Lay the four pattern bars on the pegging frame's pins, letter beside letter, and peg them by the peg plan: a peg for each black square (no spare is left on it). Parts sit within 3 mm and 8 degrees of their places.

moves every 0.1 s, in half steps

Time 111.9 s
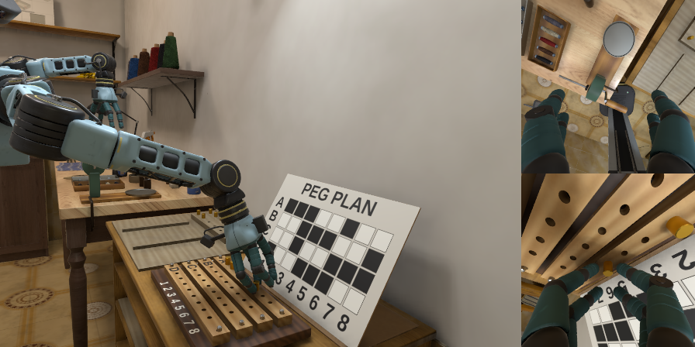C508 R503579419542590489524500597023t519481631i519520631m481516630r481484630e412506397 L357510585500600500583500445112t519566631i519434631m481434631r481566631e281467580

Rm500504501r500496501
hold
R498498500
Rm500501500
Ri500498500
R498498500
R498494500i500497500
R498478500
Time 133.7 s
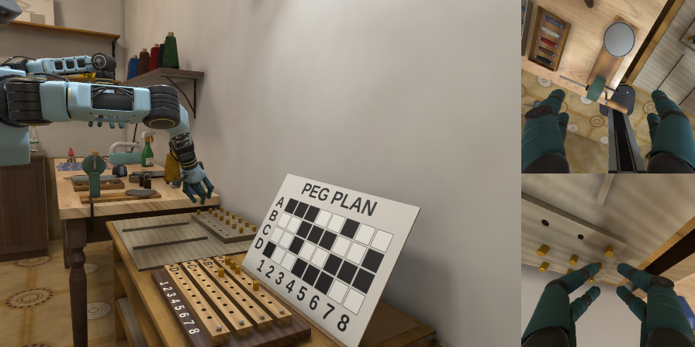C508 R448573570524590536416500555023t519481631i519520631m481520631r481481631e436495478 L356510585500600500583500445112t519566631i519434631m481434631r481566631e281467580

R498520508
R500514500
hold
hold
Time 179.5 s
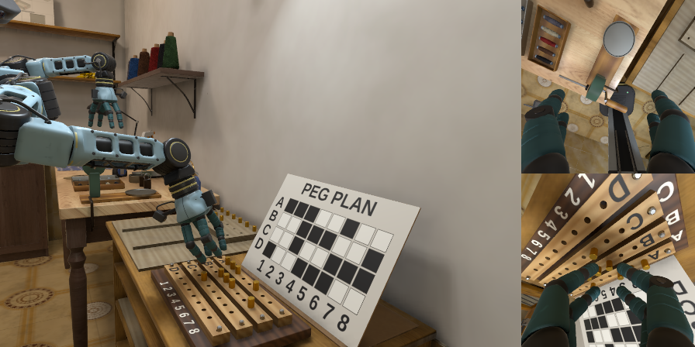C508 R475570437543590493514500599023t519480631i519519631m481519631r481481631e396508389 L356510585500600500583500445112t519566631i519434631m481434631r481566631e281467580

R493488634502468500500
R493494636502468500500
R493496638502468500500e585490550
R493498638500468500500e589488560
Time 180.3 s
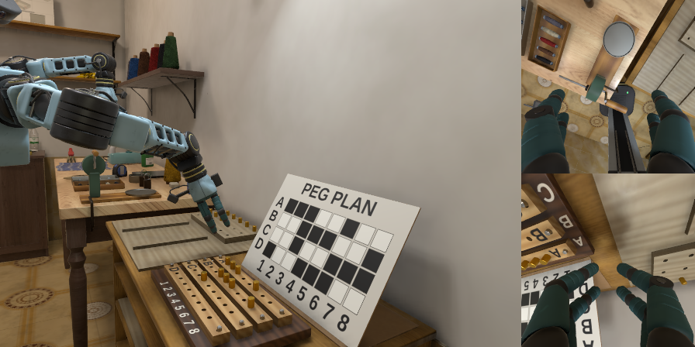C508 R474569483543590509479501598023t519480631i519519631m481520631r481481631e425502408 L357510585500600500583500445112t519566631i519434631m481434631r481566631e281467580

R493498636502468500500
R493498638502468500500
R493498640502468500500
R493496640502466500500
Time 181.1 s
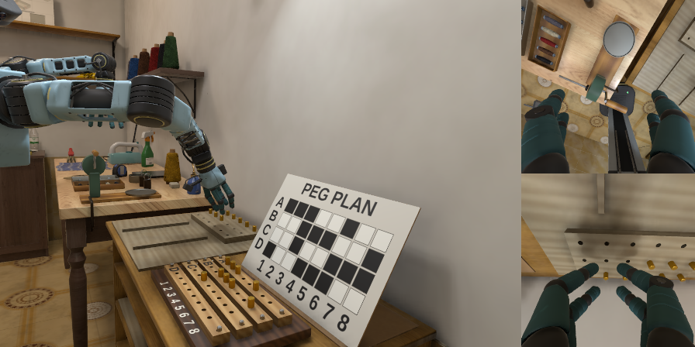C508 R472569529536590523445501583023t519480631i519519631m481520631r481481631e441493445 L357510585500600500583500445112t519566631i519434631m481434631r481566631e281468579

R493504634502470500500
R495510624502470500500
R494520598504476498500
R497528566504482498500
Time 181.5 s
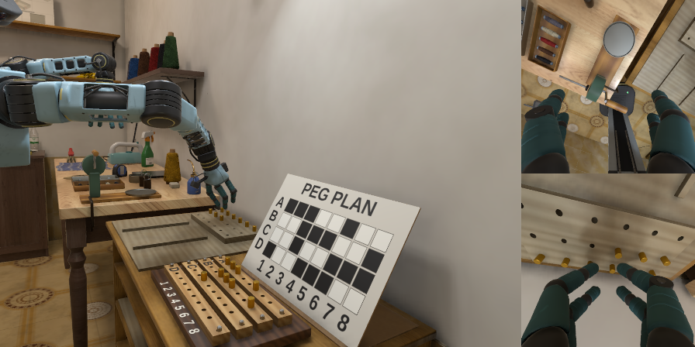C508 R471571550531591529432500573023t519480631i519519631m481520631r481481631e440494463 L357510585500600500583500445112t519566631i519434631m481434631r481566631e281468579

R499528534504488498500
R500524512
R500516502
R500510498
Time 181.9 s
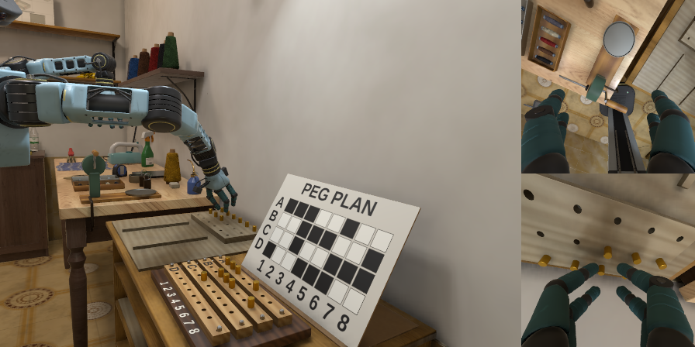C508 R471575555530590532428500569023t519480631i519519631m481520631r481481631e439497468 L356510585500600500583500445112t519566631i519434631m481434631r481566631e281468579

R498504498500500500500
R498502498
hold
hold
hold
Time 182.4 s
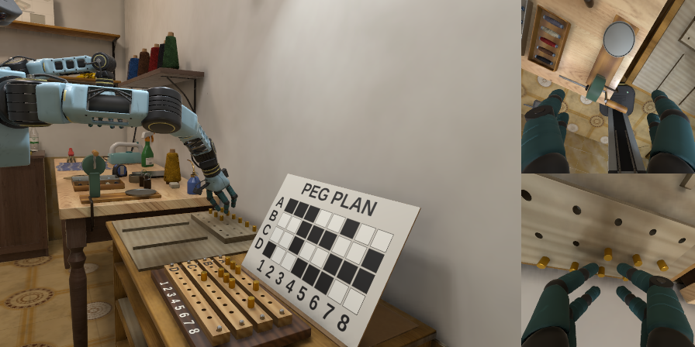C508 R472576555530590532428500569023t519480631i519519631m481520631r481481631e439497468 L356510585500600500583500445112t519566631i519434631m481434631r481566631e281468579

R496510498
R496520498
R496528496
R496528498
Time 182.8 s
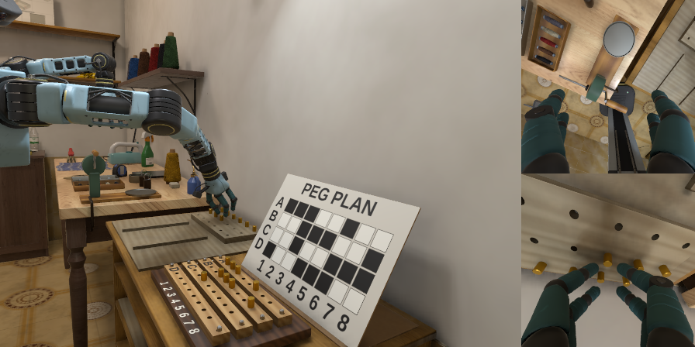C508 R471579554530590532428500569023t519480631i519519631m481520631r481481631e439498468 L356510585500600500583500445112t519566631i519434631m481434631r481566631e281468579

R496524498
R498516498
R498508498
hold
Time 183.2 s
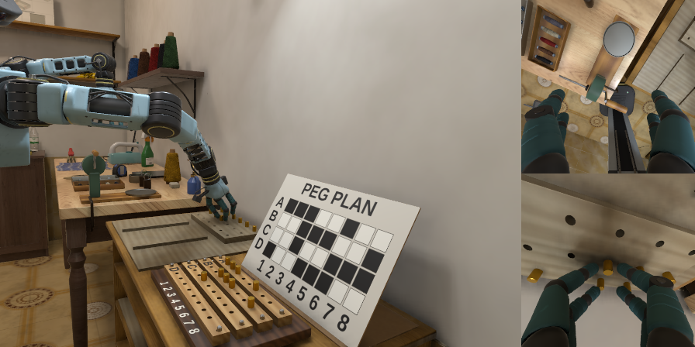C508 R471582554530590532428500569023t519480631i519519631m481520631r481481631e439500469 L356510585500600500583500445112t519566631i519434631m481434631r481566631e281468579

hold
Rt500506500i500495500m500495500r500505500
hold
Rt500506499i500495500r500505500
Rt500506499i500495500m500495500r500505500
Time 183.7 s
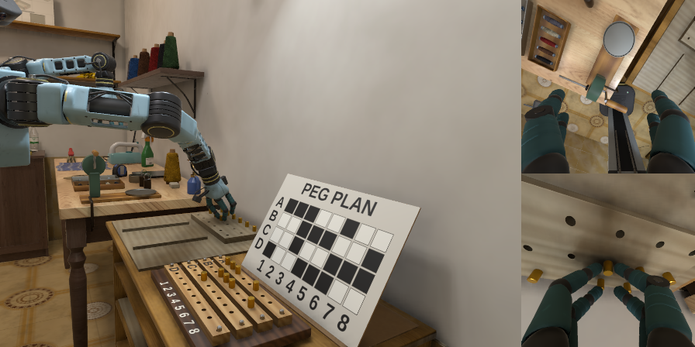C508 R471583554530590532428500569014t519485631i519515631m481515631r481485631e439500469 L356510585500600500583500445112t519566631i519434631m481434631r481566631e281468579

Rt500505500i500495500m500495500r500505500
Rt500501500
Rt500503498i500493497m500495498r500505498
Rt500508496i500486494m500489495r500511495
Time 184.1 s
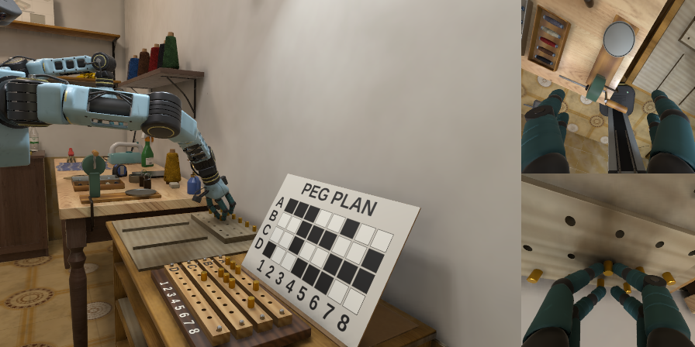C508 R471583554530590532428500569010t519487631i519513632m481511631r481490631e439500469 L356510585500600500583500445112t519566631i519434631m481434631r481566631e281468579

Rt500510495i500484492m500487493r500513493
Rt500508497i500488495m500493497r500507497
Rt500505498i500493497m500499499r500501499
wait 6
Rt500502500i500496499m500499500r500501500
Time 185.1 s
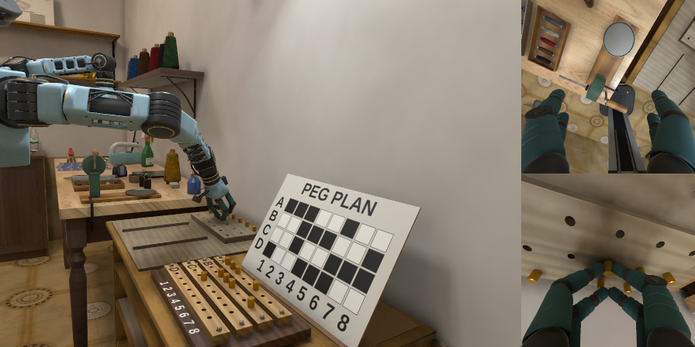C508 R471583554530590532428500569008t519488630i519513631m481507628r481493628e439500469 L356510585500600500583500445112t519566631i519434631m481434631r481566631e281468579

Rt500499500i500499500m500500501r500500501
Rt500498500i500502500m500502500r500498500
Rt500496500i500504500m500504500r500496500
hold
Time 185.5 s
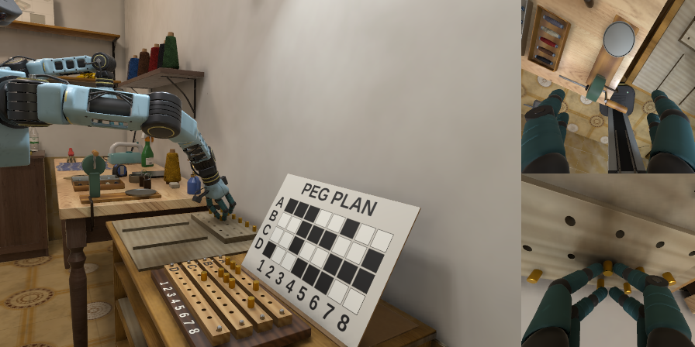C508 R471583554530590532428500569014t519485631i519515631m481509629r481491629e439500469 L356510585500600500583500445112t519566631i519434631m481434631r481566631e281468579

Rt500498500i500503500m500504500r500495500
Rt500499500m500505501r500495501
Rt500499500m500505502r500494502
Rm500505502
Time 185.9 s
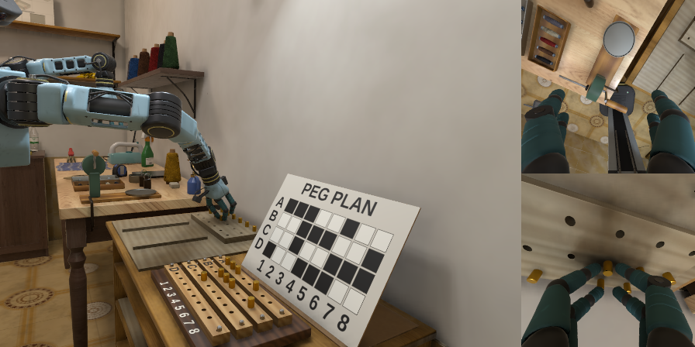C508 R471583554530590532428500569018t519483631i519517631m481515630r481485630e439500469 L356510585500600500583500445112t519566631i519434631m481434631r481566631e281468579

R496498498r500496501
Rt500504500i500495500m500497501r500503501
hold
R498498498t500504500i500495500m500495500
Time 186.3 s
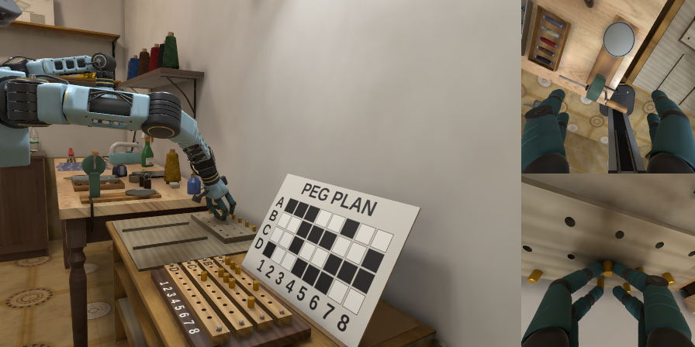C508 R471583554530590532428500569012t519486631i519514631m481513631r481486631e439500469 L356510585500600500583500445112t519566631i519434631m481434631r481566631e281468579

Rt500505500i500495500m500496500r500505500
Rt500504498i500493497m500494497r500506497
Rt500508496i500486493m500488494r500513494
Rt500511494i500480490m500483491r500516491
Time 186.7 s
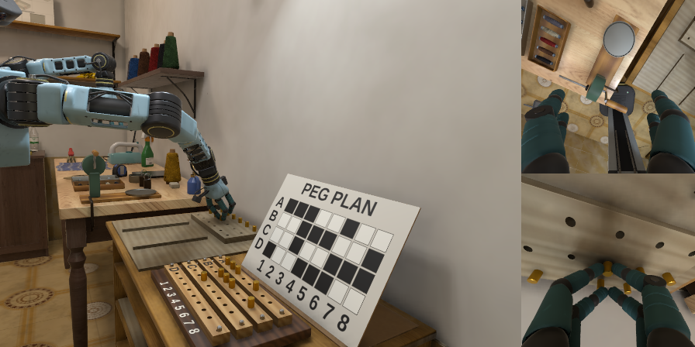C508 R471583554530590532428500569008t519488630i519512631m481506628r481494628e439500469 L356510585500600500583500445112t519566631i519434631m481434631r481566631e281468579

Rt500507497i500487494m500492496r500508496
Rt500504499i500493498m500499500r500501500
Ri500493497
hold
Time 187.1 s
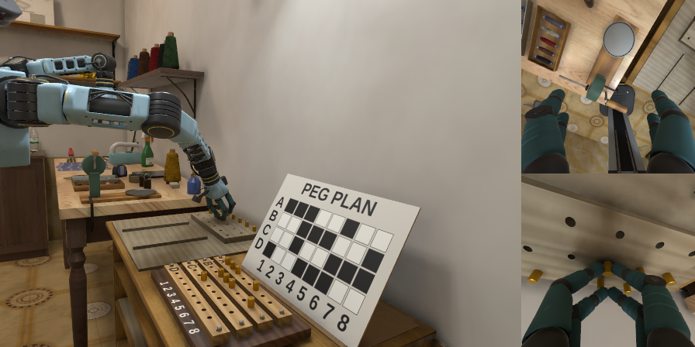C508 R471583554530590532428500569008t519487630i519512631m481507629r481493629e439500469 L356510585500600500583500445112t519566631i519434631m481434631r481566631e281468579

Rm500498499r500502499
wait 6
Rt500502499i500496498m500499499r500501499
Rt500499500i500499500m500500501r500500501
Rt500498500i500502500m500502500r500498500
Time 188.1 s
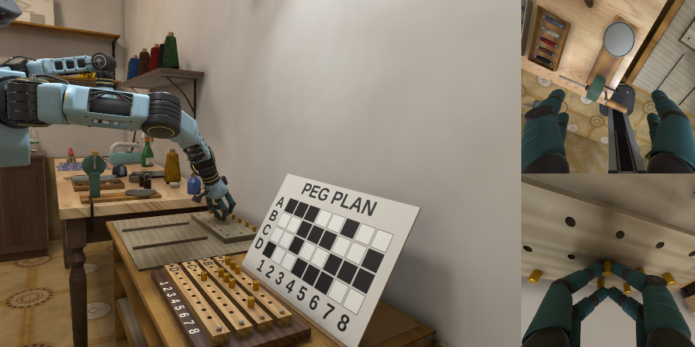C508 R471583554530590532428500569009t519487631i519512631m481507629r481493629e439500469 L356510585500600500583500445112t519566631i519434631m481434631r481566631e281468579

Rt500496500i500504500m500504500r500496500
hold
Rt500498500i500503500m500505500r500495500
Ri500502500m500506501r500494501
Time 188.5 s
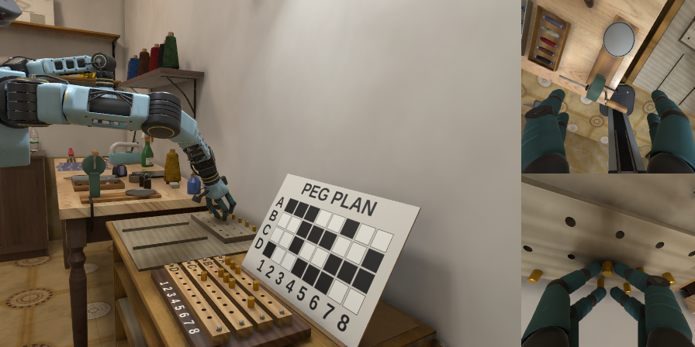C508 R471583554530590532428500569017t519483631i519516631m481511629r481489629e439500469 L356510585500600500583500445112t519566631i519434631m481434631r481566631e281468579

Ri500502500m500506502r500494502
hold
Rt500499500m500503501r500497501
R500498500t500504501i500496501m500497501r500503501
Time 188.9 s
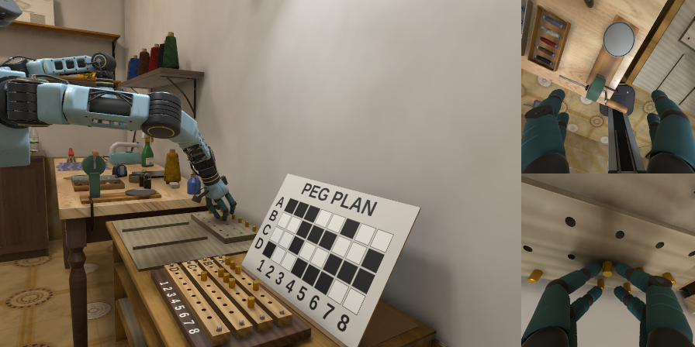C508 R471583554530590532428500569019t519483631i519518631m481516631r481483631e439500469 L356510585500600500583500445112t519566631i519434631m481434631r481566631e281468579

Ri500496500
Rt500504500i500495500r500504500
Rt500505500i500494500m500495500r500505500
Rt500505498i500494498m500495498r500506498
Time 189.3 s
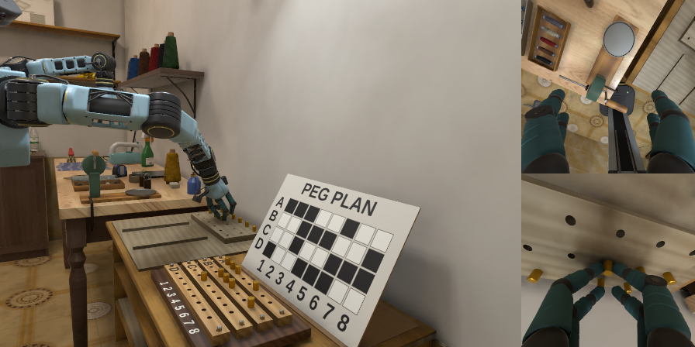C508 R471582554530590532428500569010t519487632i519513632m481512631r481488631e439500469 L356510585500600500583500445112t519566631i519434631m481434631r481566631e281468579

Rt500508497i500489496m500490496r500510496
Rt500506497i500491496m500494497r500506497
Rt500505498
hold
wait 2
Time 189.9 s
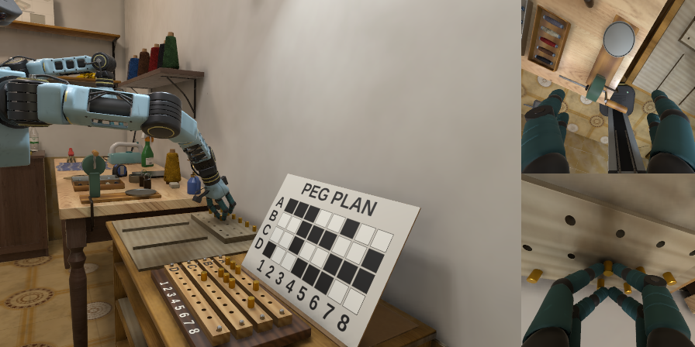C508 R471583554530590532428500569008t519488631i519513631m481507629r481493629e439500469 L356510585500600500583500445112t519566631i519434631m481434631r481566631e281468579

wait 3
Rt500503499i500496498m500499499r500501499
Rt500501500i500501500m500500501r500500501
Rt500498500i500502500m500502500r500498500
Rt500495500i500504500m500504500r500496500
Rt500492500i500506500m500508501r500492501
Rt500494500m500509501r500491501
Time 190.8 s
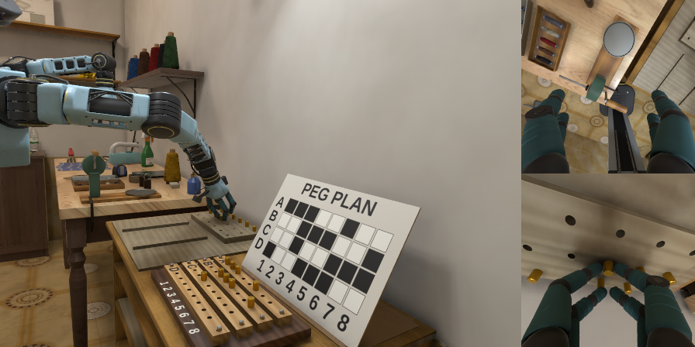C508 R471583554530590532428500569017t519483631i519517631m481511629r481489629e439500469 L356510585500600500583500445112t519566631i519434631m481434631r481566631e281468579

Ri500503500m500508502r500492502
hold
Rm500503501r500497501
Rm500502500r500498500
hold
Rm500501500r500499500
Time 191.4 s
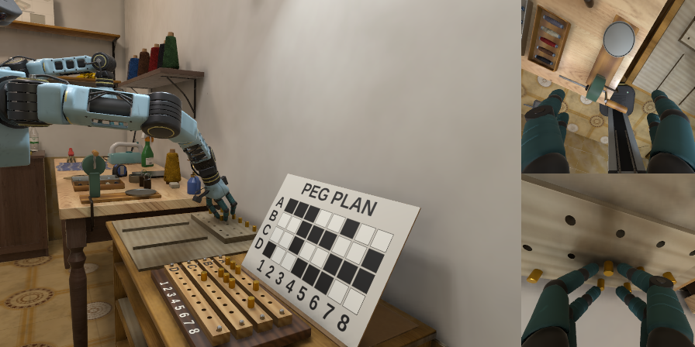C508 R471583554530590532428500569023t519480631i519520631m481519631r481481631e439500469 L356510585500600500583500445112t519566631i519434631m481434631r481566631e281468579

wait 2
R498488498
R498476500
R498468500
R498468500e500480498
